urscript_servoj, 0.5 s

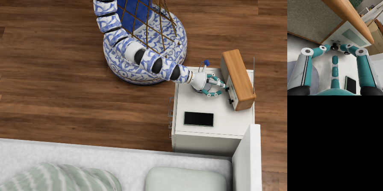R joints -2 0 14 25 72 -16 27, 743 -81 56, 68 61 -41, 72 -66 23, 32, tips 0 -24 146, 21 12 147, -21 12 146. Torso joints 487. Camera 1170 -715 1585, -37 20 -91, 62 78 -9
servoj([-0.0426, 0.0028, 0.2459, 0.4401, 1.2640, -0.2761, 0.4745])
rq_move(197)
set_thumb([0.000, -0.024, 0.146])
set_index([0.021, 0.012, 0.147])
set_middle([-0.021, 0.012, 0.146])
set_torso([0.487])

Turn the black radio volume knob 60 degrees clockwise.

servoj([-0.0840, 0.0130, 0.2305, 0.4239, 1.2318, -0.2689, 0.4644])
rq_move(222)
set_thumb([0.000, -0.016, 0.147])
set_index([0.013, 0.008, 0.147])
set_middle([-0.015, 0.008, 0.147])
